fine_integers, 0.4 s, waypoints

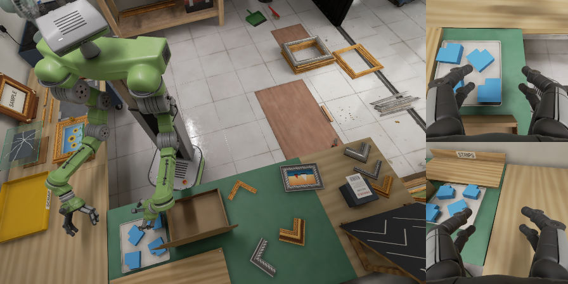R 610 -95 148, 66 49 -57, 60 -80 1, 86, tips 18 -51 146, 18 51 147, -18 51 147, -18 -51 147. L 513 163 130, 26 -57 -78, -91 -41 0, 86, tips 18 51 146, 18 -51 147, -18 -51 147, -18 51 147. Base. Camera 561 599 1162, -43 -15 -89, -19 98 -8
60972,-9511,14785,-24179,-8178,-12674,8625,1842,-5128,14634,1842,5097,14677,-1842,5097,14677,-1842,-5058,14678,51339,16299,13016,22388,-14425,7954,8587,1842,5099,14646,1842,-5088,14682,-1842,-5088,14682,-1842,5084,14683,0,0,0

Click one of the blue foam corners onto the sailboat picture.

61272,-9601,14585,-24187,-8157,-12631,8680,1842,-5165,14696,1842,5127,14676,-1842,5128,14675,-1842,-5089,14676,52694,18362,5346,22561,-14174,8057,8601,1842,5081,14648,1842,-5124,14680,-1842,-5124,14680,-1842,5120,14681,35,-17,-2
